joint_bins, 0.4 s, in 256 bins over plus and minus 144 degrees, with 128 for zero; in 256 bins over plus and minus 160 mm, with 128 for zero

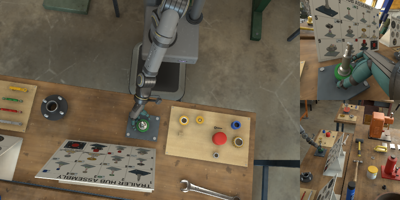R joints -29 15 -42 127 -31 -9 86, 530 -67 52, 43 34 -83, 65 -76 3, 47, tips 13 -1 104, 13 79 106, 5 37 61. Torso joints 504. Base. Camera 685 -26 1172, -23 -1 -97, -8 100 1

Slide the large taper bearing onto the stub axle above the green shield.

137 123 137 127 121 133 132 148 128 128 128 128 128 128 128 128 128 128 128 128 128
